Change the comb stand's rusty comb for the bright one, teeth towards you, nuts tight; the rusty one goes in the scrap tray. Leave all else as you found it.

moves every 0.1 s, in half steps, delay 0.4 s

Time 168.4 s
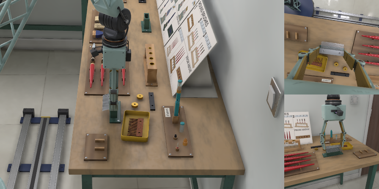C535 R487765625500600499496501600109e447584570

R497506500503486500500
R500506500501484499500
R500504500501490499500
R500504500500502500500
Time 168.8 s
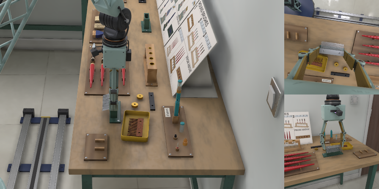C535 R487765625500600499496501600109e447584570

R500506500500512500500
R499506499500514500500
R500506500
R501504501
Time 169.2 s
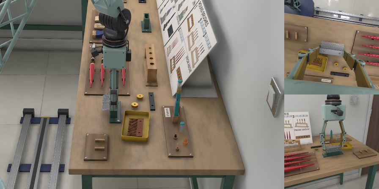C535 R487765625500600500495500600109e447584570

R503504500500514500500
R504506499
R506506500
R508506500
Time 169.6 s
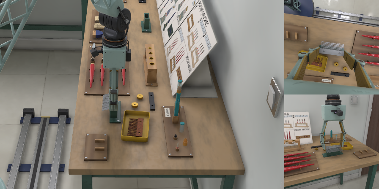C535 R487765625500600500496500600109e447584570

R510504499
R510504496
R506506497500508497500
R500506497500502500500
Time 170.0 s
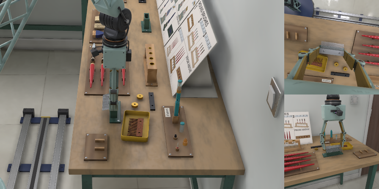C535 R487765625499600499497501600109e448584570

R500506497499498501500
R499502499499492501500
R497500500499488499500
R496498501499492499500
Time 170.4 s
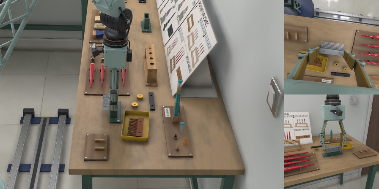C535 R487765625499600499497500600109e448584570

R499498499499496499500
R500500500
R500504500
R500506500
